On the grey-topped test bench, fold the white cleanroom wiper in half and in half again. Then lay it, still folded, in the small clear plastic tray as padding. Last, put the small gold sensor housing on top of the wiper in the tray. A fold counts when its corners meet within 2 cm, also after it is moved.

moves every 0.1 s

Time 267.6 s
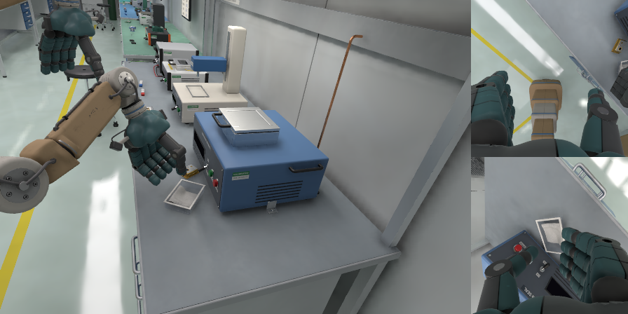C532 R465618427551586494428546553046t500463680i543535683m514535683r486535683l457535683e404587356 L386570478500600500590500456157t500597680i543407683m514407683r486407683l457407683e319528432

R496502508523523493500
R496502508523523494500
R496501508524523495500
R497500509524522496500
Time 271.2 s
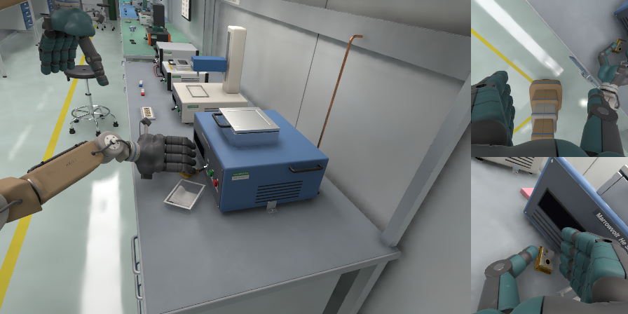C532 R469633462572542556569445453046t500463680i543535683m514535683r486535683l457535683e387598348 L386570478500600500590500456157t500597680i543407683m514407683r486407683l457407683e319528432

R504508501
R503506500
R502504499
R501500499
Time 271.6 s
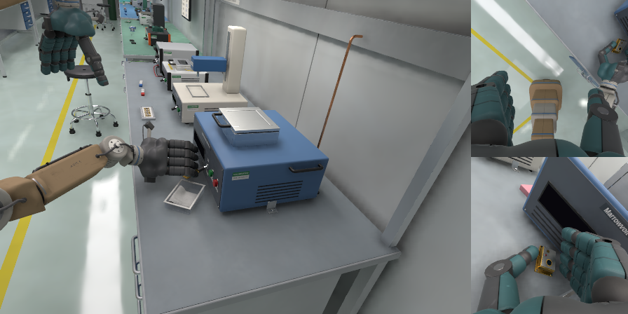C532 R471636462571542556569445453046t500463680i543535683m514535683r486535683l457535683e389597349 L386570478500600500590500456157t500597680i543407683m514407683r486407683l457407683e320528432

hold
hold
Rt500502500i500496501m500496501r500496501l500496501
Rt500507500
Rt500509501i500496501m500496501r500496501l500496501
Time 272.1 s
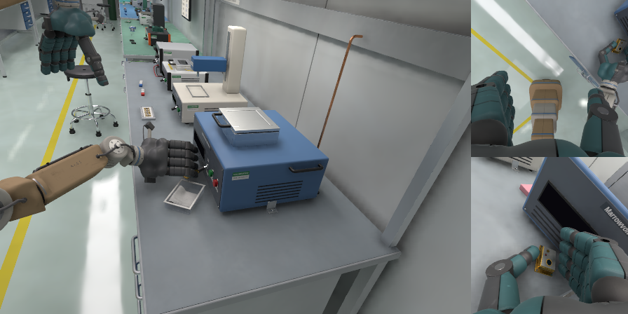C532 R471637462571542556569446453039t500466680i543531684m514531684r486531684l457531684e389597349 L386570478500600500590500456157t500597680i543407683m514407683r486407683l457407683e320528432

Ri500496501m500496501r500496501l500496501
Rt500506501i500496501m500496501r500496501l500496501
Rt500500501i500496501m500496501r500496501l500496501
Rt500497500i500495501m500495501r500495501l500495501
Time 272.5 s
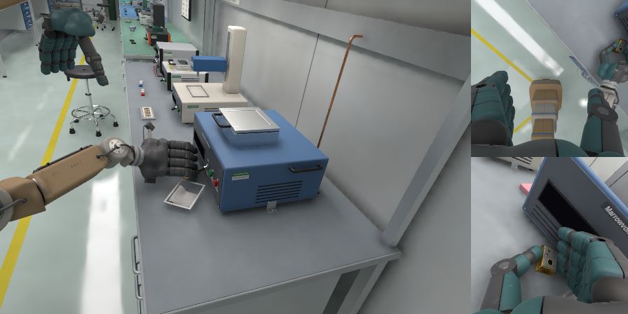C532 R471637462571542556569445453030t500471681i543527685m514527685r486527685l457527685e389597349 L386570478500600500590500456157t500597680i543407683m514407683r486407683l457407683e320528432

Rt500493499i500495501m500495501r500495501l500495501
Rt500494497i500495500m500495500r500495500l500495500
Rt500495497i500494499m500494499r500494499l500493499
Rt500497498i500492498m500492498r500492498l500492498
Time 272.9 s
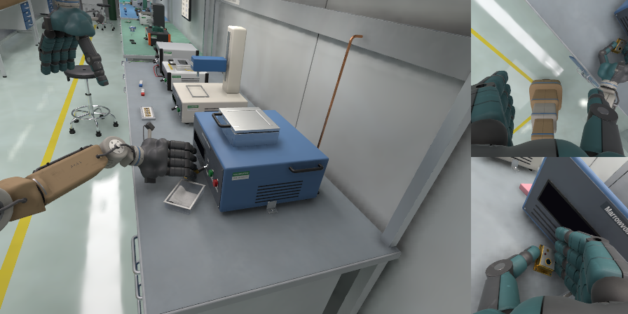C532 R471637462571542556569445453030t500466679i543521685m514521685r486521685l457521685e389597349 L386570478500600500590500456157t500597680i543407683m514407683r486407683l457407683e319528432

Rt500499501i500491498m500491498r500491498l500491498
Rt500501502i500491497m500491497r500491497l500491497
R498497499t500505503i500491497m500491497r500491497l500491497
R497494499t500505503i500491497m500491497r500491497l500491497
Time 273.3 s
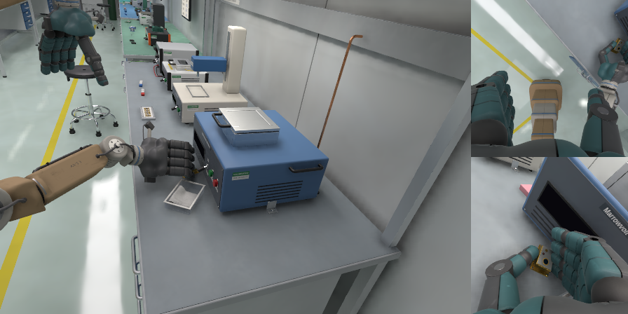C532 R471636462571542556569445453025t500463681i543514683m514514683r486514683l457514683e389597349 L386570478500600500590500456157t500597680i543407683m514407683r486407683l457407683e320528432

R495491498t500506502i500492497m500492497r500492497l500492497
R494488498t500511500i500493498m500493498r500493498l500493498
R494487498t500516496i500496499m500496499r500496499l500496499
R496491498t500516496i500499500m500499500r500499500l500498500
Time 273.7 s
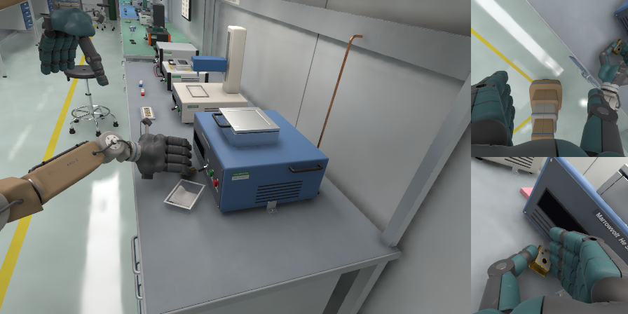C532 R469632461571542556569445453024t500462683i543511683m514511683r486511683l457511683e388598348 L386570478500600500590500456157t500597680i543407683m514407683r486407683l457407683e319528432

R498495499
hold
hold
hold
hold
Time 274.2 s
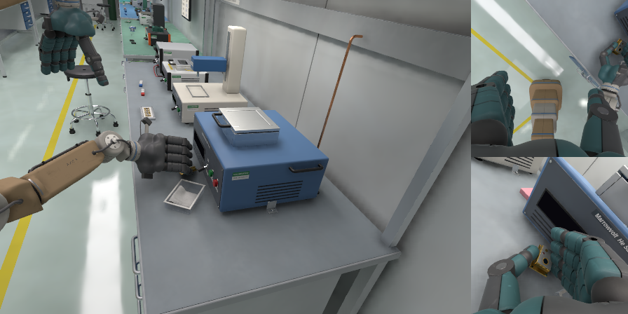C532 R469632461571543556569445453024t500464682i543513684m514513684r486513684l457513684e388598348 L386570478500600500590500456157t500597680i543407683m514407683r486407683l457407683e319528432

R495488497500503500500
R492480495500505501500
R490477492499508501500
R492481486499512502500
